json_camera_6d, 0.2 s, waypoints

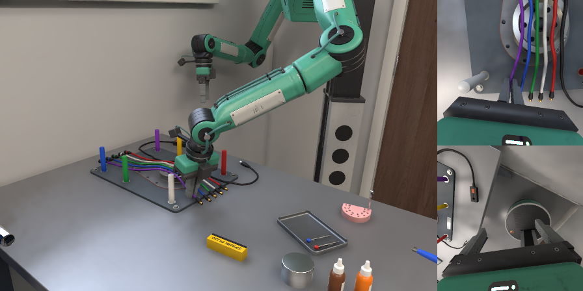R -54 -187 1461, 3 97 22, 7 -22 97, 110. L -74 126 1000, -18 83 53, 77 -22 61, 5. Camera 500, 2 -93 -36
{"right": {"position": [-0.054, -0.187, 1.461], "rotation": [-0.997, 0.010, 0.077, 0.073, -0.223, 0.972], "gripper": 0.110}, "left": {"position": [-0.074, 0.126, 1.000], "rotation": [-0.616, -0.516, 0.596, 0.766, -0.216, 0.605], "gripper": 0.005}}

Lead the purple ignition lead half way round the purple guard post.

{"right": {"position": [-0.054, -0.187, 1.461], "rotation": [-0.997, 0.010, 0.076, 0.072, -0.223, 0.972], "gripper": 0.110}, "left": {"position": [-0.075, 0.111, 0.995], "rotation": [-0.625, -0.508, 0.593, 0.761, -0.223, 0.609], "gripper": 0.000}}
